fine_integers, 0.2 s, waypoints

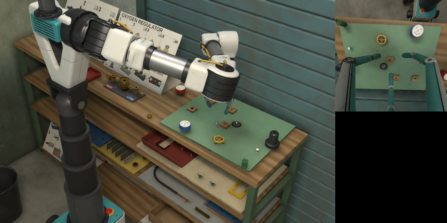R 458 -395 983, -1 0 -100, 49 87 0, 74, tips 0 -42 200, 38 22 200, -39 22 200. Base. Camera -761 -1120 1971, 62 52 -59, 64 -77 1
45781,-39454,98290,-7997,-30323,19,7441,0,-4202,19982,3849,2196,19980,-3852,2227,19981,0,0,0

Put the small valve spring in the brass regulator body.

47408,-37263,93144,-8693,-30213,11,5262,0,-3002,19982,2749,1596,19980,-2752,1627,19981,3,8,0
